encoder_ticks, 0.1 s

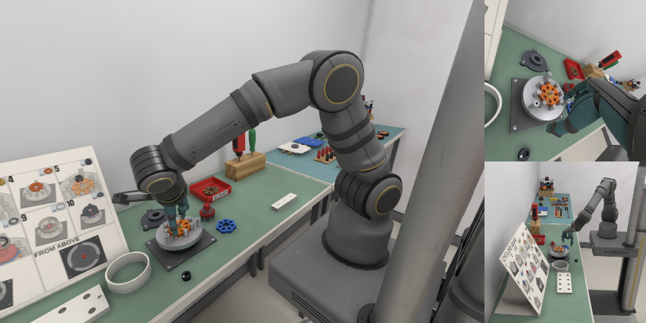R joints -66 24 -8 97 -34 73 118, 357 298 110, 0 0 -100, 70 -71 0, 36, tips 13 5 105, 13 70 106, 5 37 62. Torso joints 481. Base. Camera -71 489 453, 67 -63 -39, -69 -73 -1
1293,2323,1954,3148,1658,2874,3392,36,13,5,105,13,70,106,5,37,62,481,0,0,2048

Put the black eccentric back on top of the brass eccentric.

1255,2294,1982,3214,1626,2826,3390,31,13,9,105,13,67,106,5,37,62,481,0,0,2048
